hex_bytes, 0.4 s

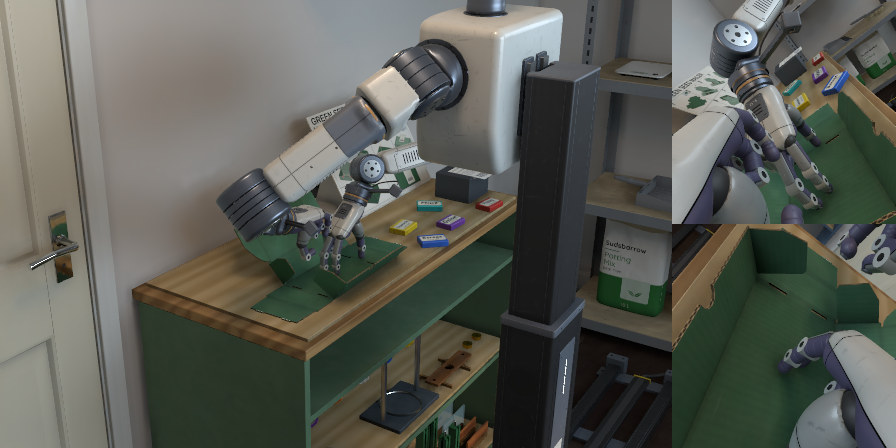R 23 875 1925, 6 100 3, -68 7 -73, 89, tips 15 -3 124, 23 92 126, 6 110 123, -10 40 66, -22 39 59. L -38 793 1829, 25 90 37, -50 45 -74, 26, tips 16 -18 107, 16 -75 108, 6 -44 75, -10 -41 66, -21 -39 60. Base. Camera 903, 0 38 93, 100 0 0

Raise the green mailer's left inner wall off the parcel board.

8107D26918008008002188008008007FD8297FA7F57878018008008008008008007FD8855347F4805801BBD800800800800800800800800800800800800800800800800800800
